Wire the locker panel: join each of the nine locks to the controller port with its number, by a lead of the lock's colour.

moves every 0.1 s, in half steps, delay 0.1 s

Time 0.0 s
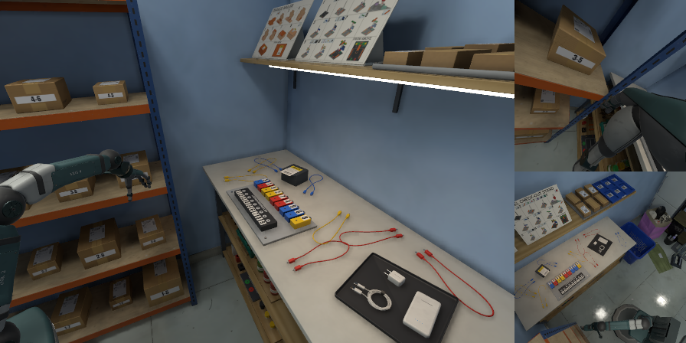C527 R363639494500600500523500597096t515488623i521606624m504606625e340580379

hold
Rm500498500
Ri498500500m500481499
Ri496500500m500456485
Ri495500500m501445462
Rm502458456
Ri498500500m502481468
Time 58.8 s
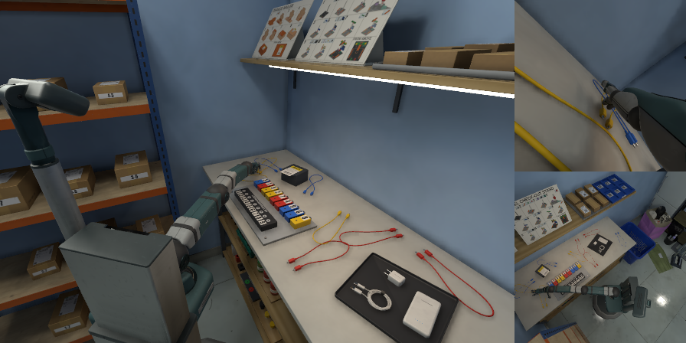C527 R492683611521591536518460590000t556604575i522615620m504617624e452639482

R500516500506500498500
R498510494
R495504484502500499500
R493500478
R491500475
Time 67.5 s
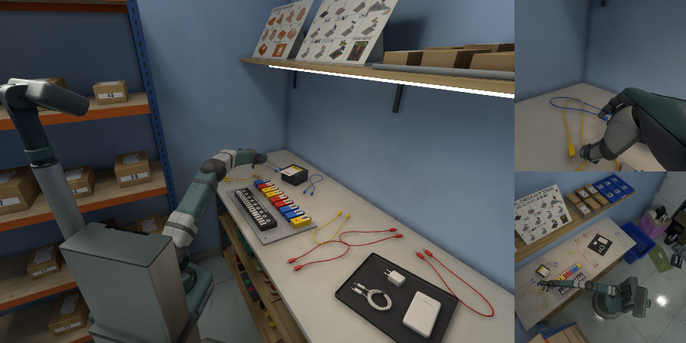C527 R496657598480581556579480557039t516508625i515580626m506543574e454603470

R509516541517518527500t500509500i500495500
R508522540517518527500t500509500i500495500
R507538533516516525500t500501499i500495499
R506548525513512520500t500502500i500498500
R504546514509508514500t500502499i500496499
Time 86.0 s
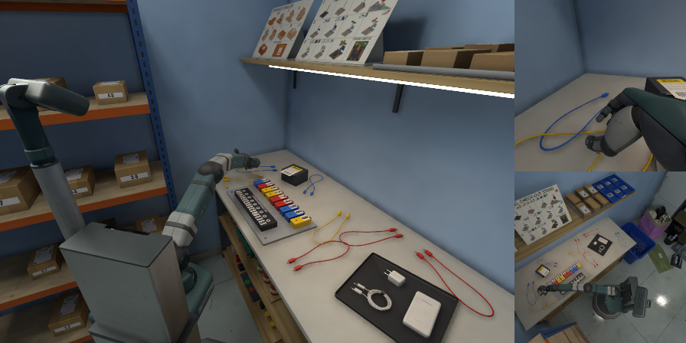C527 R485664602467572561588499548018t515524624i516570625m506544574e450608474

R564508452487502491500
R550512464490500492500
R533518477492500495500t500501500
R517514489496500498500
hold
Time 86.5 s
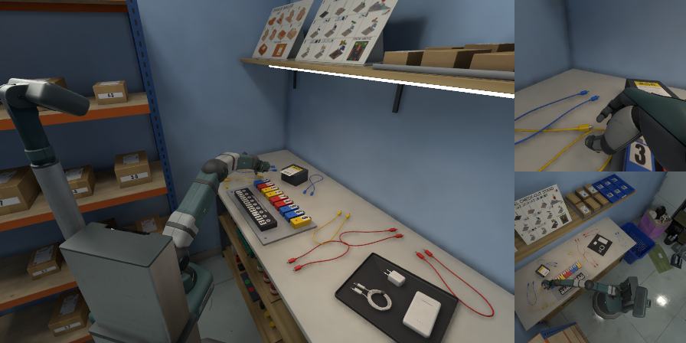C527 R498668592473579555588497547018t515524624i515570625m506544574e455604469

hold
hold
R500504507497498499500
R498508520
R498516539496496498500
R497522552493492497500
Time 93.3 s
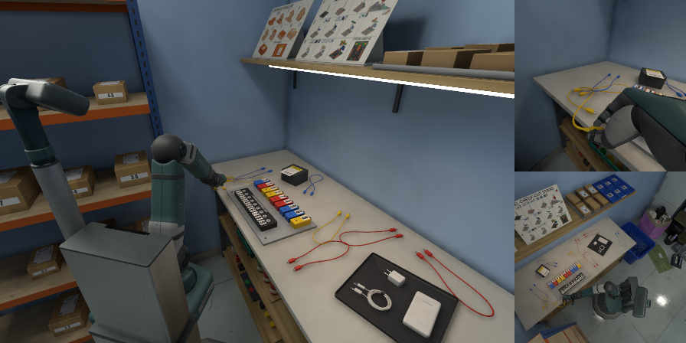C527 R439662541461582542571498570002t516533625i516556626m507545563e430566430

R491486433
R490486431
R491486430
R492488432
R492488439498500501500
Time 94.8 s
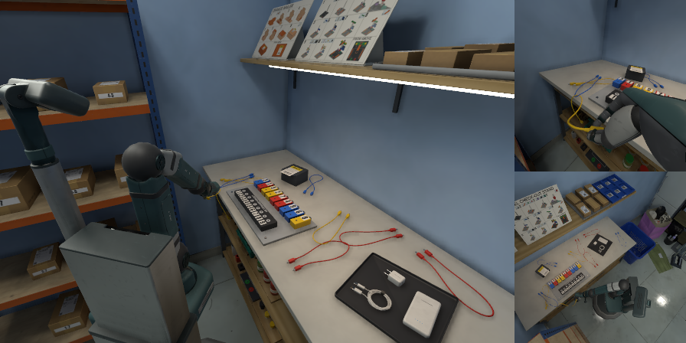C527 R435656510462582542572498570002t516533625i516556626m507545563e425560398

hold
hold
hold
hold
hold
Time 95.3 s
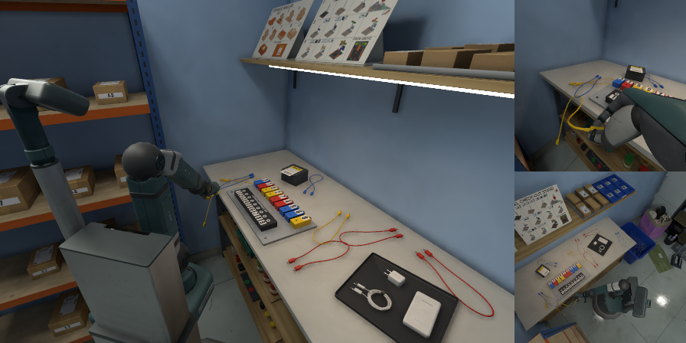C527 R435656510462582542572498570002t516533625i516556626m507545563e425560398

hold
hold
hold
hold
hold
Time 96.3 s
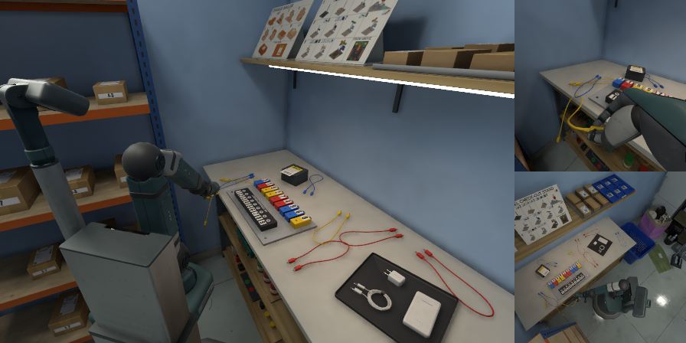C527 R435656510462582542572498570002t516533625i516556626m507545563e425560398

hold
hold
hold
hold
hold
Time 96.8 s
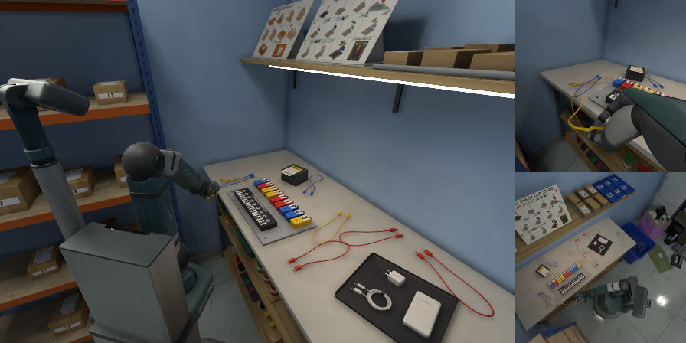C527 R435656510462582542572498570002t516533625i516556626m507545563e425560398

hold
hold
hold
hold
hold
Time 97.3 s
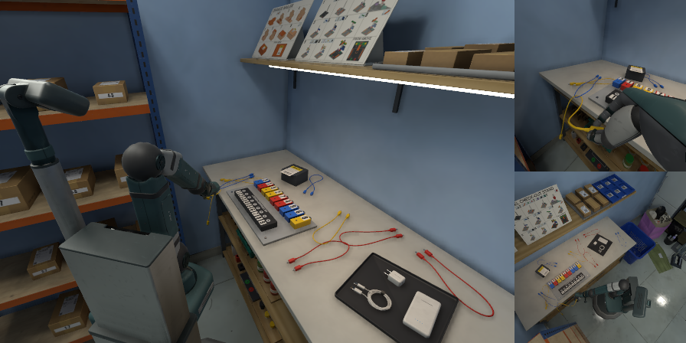C527 R435656510462582542572498570002t516533625i516556626m507545563e425560398

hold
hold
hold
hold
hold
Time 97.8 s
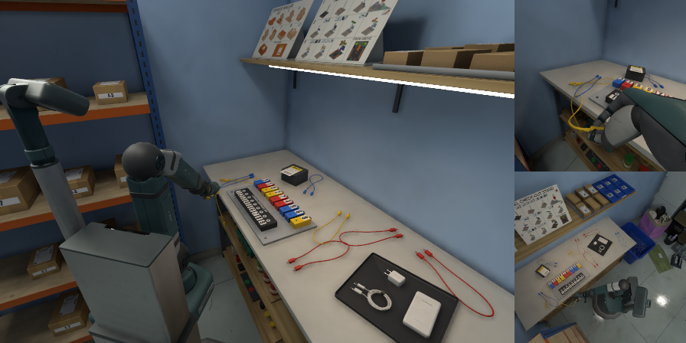C527 R435656510462582542572498570002t516533625i516556626m507545563e425560398

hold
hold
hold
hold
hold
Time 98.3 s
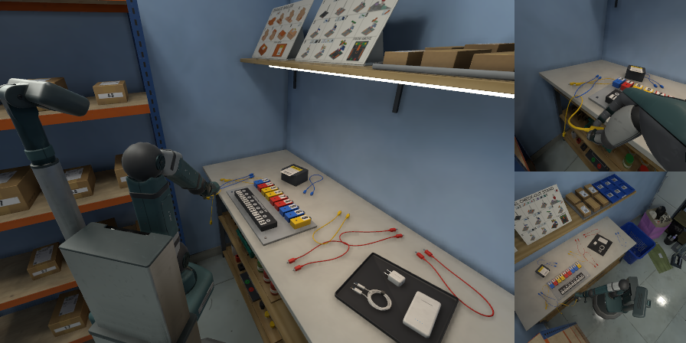C527 R435656510462582542572498570002t516533625i516556626m507545563e425560398

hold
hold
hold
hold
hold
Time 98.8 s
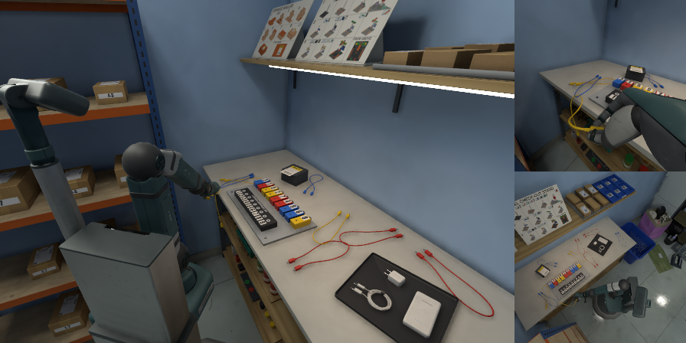C527 R435656510462582542572498570002t516533625i516556626m507545563e425560398

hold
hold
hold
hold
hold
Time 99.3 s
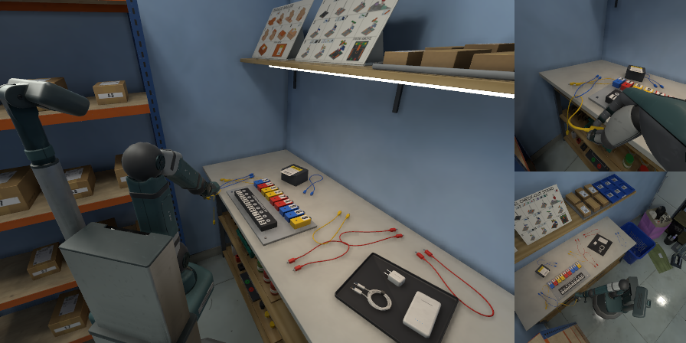C527 R435656510462582542572498570002t516533625i516556626m507545563e425560398

R500494504
R502488511
R501480521503500501500
R502472529504500500500
R502458541504498500500
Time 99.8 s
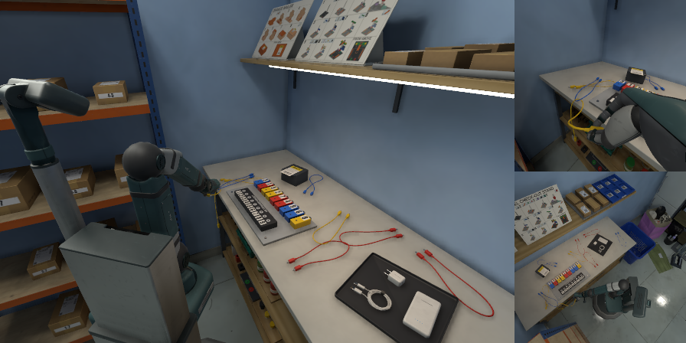C527 R435653513462582543572497570002t516533625i516556626m507545563e425560398

R502448548506498498500
R504442554506498498500
R504438559506498498500
R503436562507500500500
R503434562509500499500
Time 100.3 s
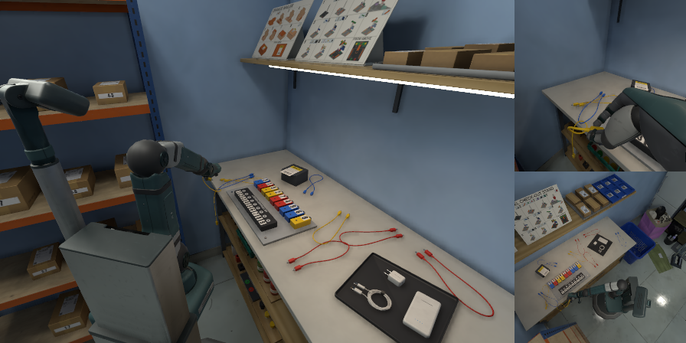C527 R436640526462580546571493571002t516533625i516556626m507545563e426560403

R503434557509498499500
R503430553509498499500
R502426548509500499500
R502424544509500499500
R500422538509500499500
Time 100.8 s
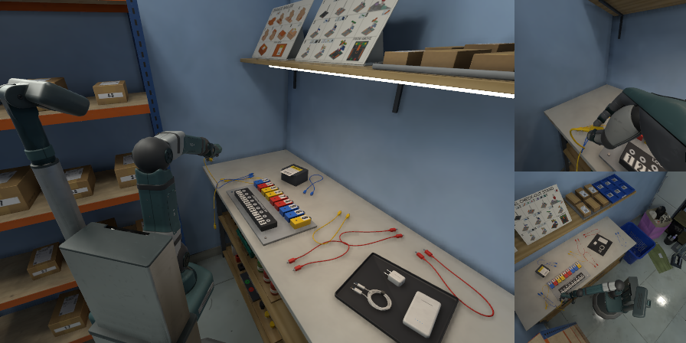C527 R437619543462577552570487570002t516533625i516556626m507545563e427561409

R500418533511500498500
R501416528511500498500
R501416523511500498500
R498414520511500498500
R498412515511500498500
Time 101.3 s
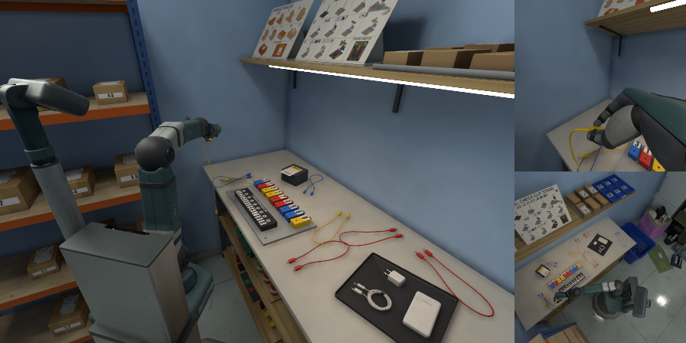C527 R437596551463573558569480570002t516533625i516556626m507545563e427561412

R498414515511500498500
R498414515510500501500
R498416515510500501500
R500418514509500499500
R503422512509500499500
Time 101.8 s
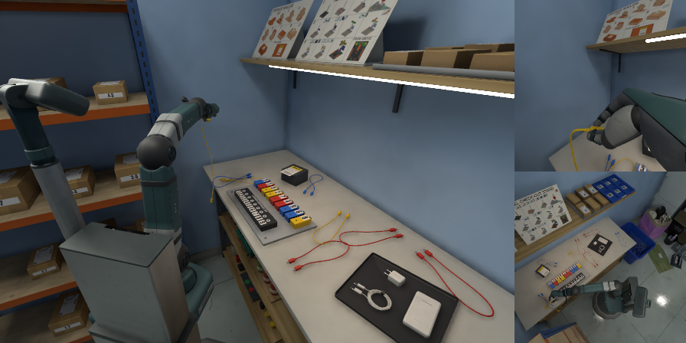C527 R437572556463567564568473568002t516533625i516556626m507545563e428561414

R502426511509500499500
R503432508506500498500
R504436507504500500500
R506440506504502500500
R506442506504502500500
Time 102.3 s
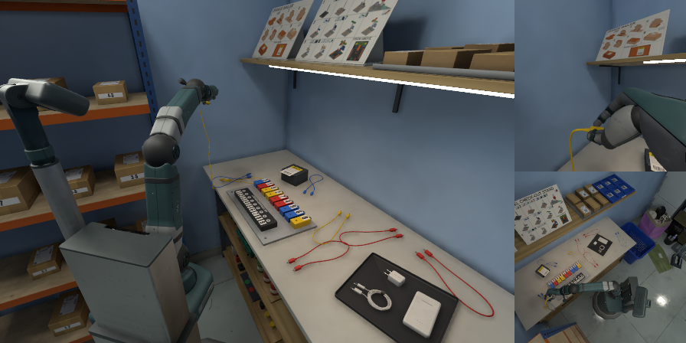C527 R438553558464564567568469566002t516533625i516556626m507545563e428563420

R505442504506500498500
R505444504506500498500
R505448504504502500500
R505456504
R502470503503500501500
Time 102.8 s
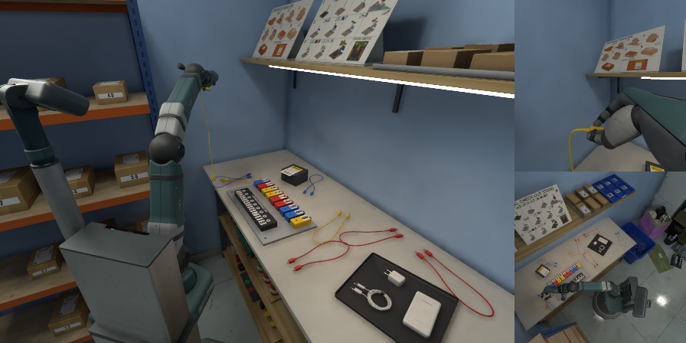C527 R439538559465562570569466564002t516533625i516556626m507545563e430565428

R501480502
R500488500
hold
hold
hold
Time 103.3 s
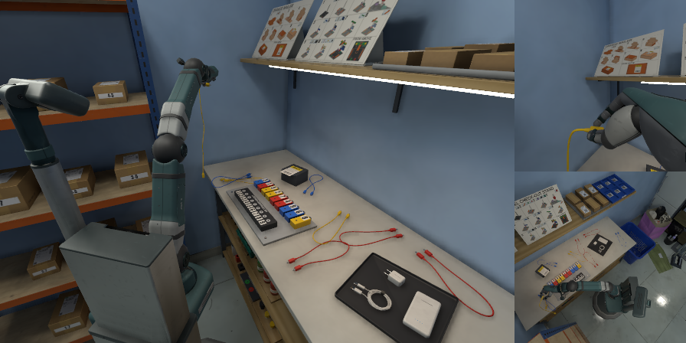C527 R439534560465561571569466564002t516533625i516556626m507545563e430566432

hold
hold
hold
hold
hold
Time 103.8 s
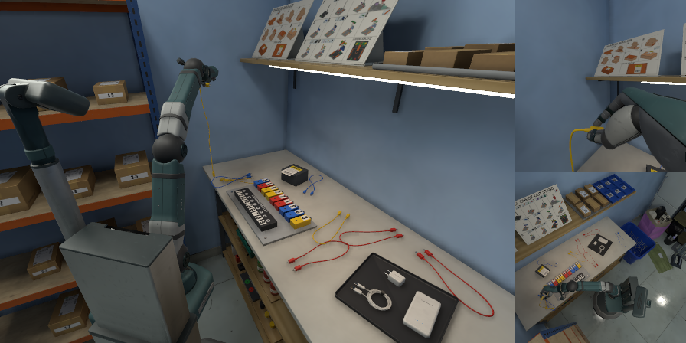C527 R439534560465561571569466564002t516533625i516556626m507545563e430566432

hold
hold
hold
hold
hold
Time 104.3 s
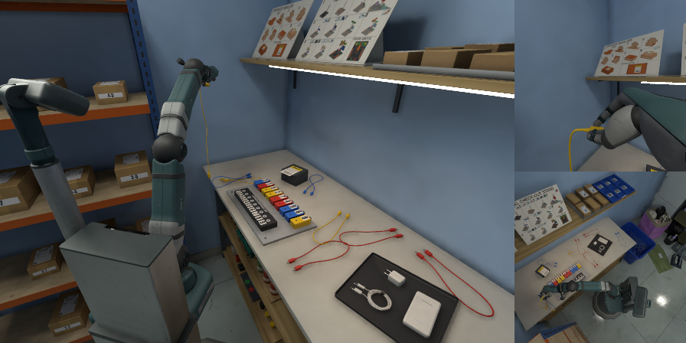C527 R439534560465561571569466564002t516533625i516556626m507545563e430566432

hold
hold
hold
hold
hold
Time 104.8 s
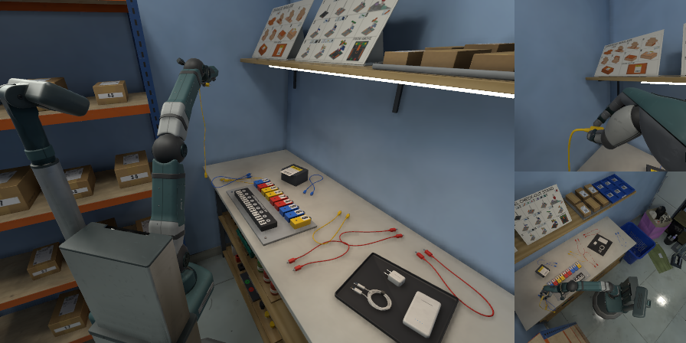C527 R439534560465561571569466564002t516533625i516556626m507545563e430566432

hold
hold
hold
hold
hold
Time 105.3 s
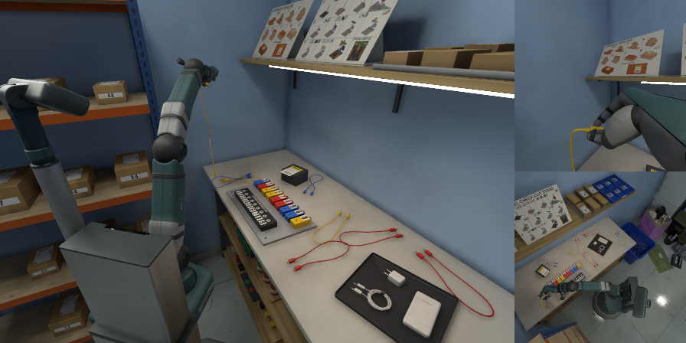C527 R439534560465561571569466564002t516533625i516556626m507545563e430566432

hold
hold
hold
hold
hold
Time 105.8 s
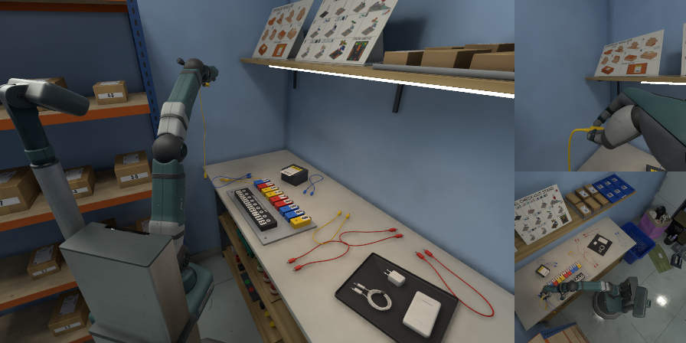C527 R439534560465561571569466564002t516533625i516556626m507545563e430566432

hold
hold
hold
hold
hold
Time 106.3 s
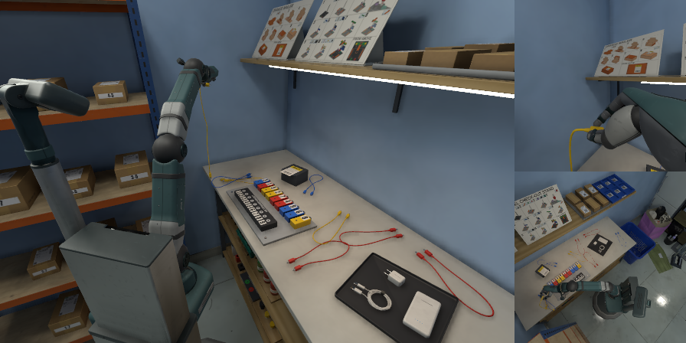C527 R439534560465561571569466564002t516533625i516556626m507545563e430566432

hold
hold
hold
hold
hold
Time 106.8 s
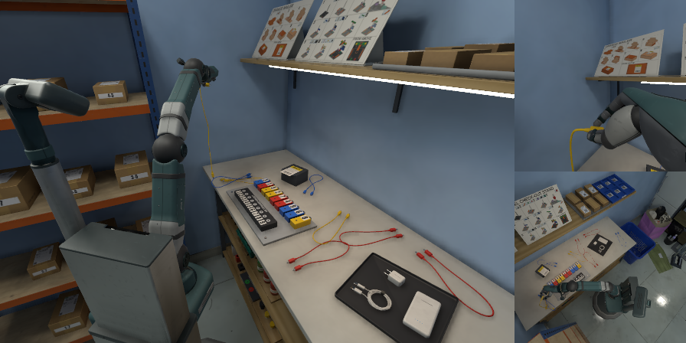C527 R439534560465561571569466564002t516533625i516556626m507545563e430566432

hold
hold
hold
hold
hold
